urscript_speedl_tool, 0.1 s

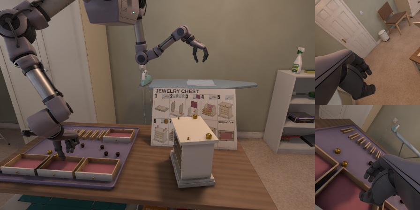R -397 448 637, 0 100 -1, 4 1 100, 32, tips 15 23 124, 23 71 125, 5 70 126, -11 40 66, -27 38 59. L 286 137 1223, 12 99 4, -95 10 31, 25, tips 15 -27 124, 22 -67 125, 5 -66 125, -13 -67 122, -32 -68 110. Base. Camera 1329, -1 35 94, 100 2 0

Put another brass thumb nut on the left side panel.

speedl(in_tool([0.000, 0.000, 0.000, 0.00, 0.00, 0.00]), a=5) # right
rq_move(169) # right
set_thumb([0.000, 0.000, 0.000]) # right
set_index([0.000, 0.000, 0.000]) # right
set_middle([0.000, 0.000, 0.000]) # right
set_ring([0.000, 0.000, 0.000]) # right
set_little([0.000, 0.000, 0.000]) # right
speedl(in_tool([0.000, 0.000, 0.000, 0.00, 0.00, 0.00]), a=5) # left
rq_move(189) # left
set_thumb([0.000, 0.000, 0.000]) # left
set_index([0.000, 0.000, 0.000]) # left
set_middle([0.000, 0.000, 0.000]) # left
set_ring([0.000, 0.000, 0.000]) # left
set_little([0.000, 0.000, 0.000]) # left
set_base([-0.218, 0.073, -0.14])
